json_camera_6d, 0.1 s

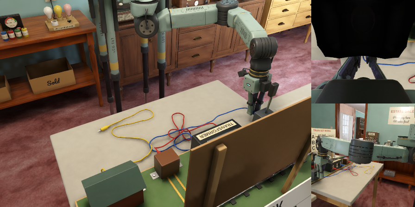R 370 23 947, 7 84 53, -87 31 -38, 11. Base. Camera 650, -1 -79 -61
{"arm": {"position": [0.370, 0.023, 0.947], "rotation": [0.487, 0.439, -0.755, -0.871, 0.310, -0.382], "gripper": 0.011}, "base": [0.000, 0.000, 0.000]}

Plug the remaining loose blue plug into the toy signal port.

{"arm": {"position": [0.372, 0.026, 0.943], "rotation": [0.485, 0.439, -0.756, -0.872, 0.308, -0.380], "gripper": 0.000}, "base": [0.000, 0.000, 0.000]}
